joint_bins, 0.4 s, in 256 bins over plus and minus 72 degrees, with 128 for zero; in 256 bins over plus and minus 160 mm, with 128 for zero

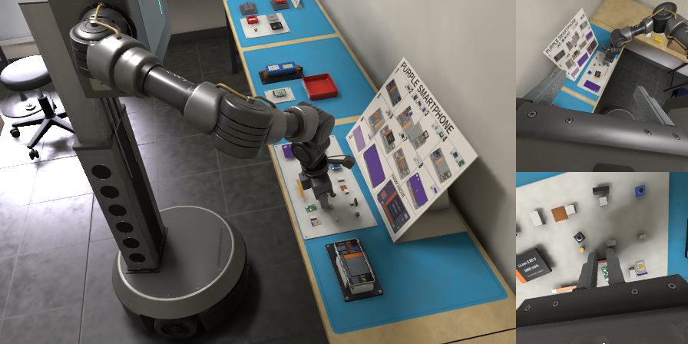R joints 81 38 -113 89 -53 -13 -52, 556 -303 17, 17 3 -99, 20 -98 0, 16. L joints 127 37 -60 127 -72 21 -40, 395 69 602, 38 -65 -66, -89 -46 -6, 110. Torso joints 815. Base. Camera 459 -1164 958, -6 72 -69, 100 1 -7

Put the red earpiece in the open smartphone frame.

119 143 128 147 159 98 115 31 128 128 128 128 128 128 128 255 128 128 128 128
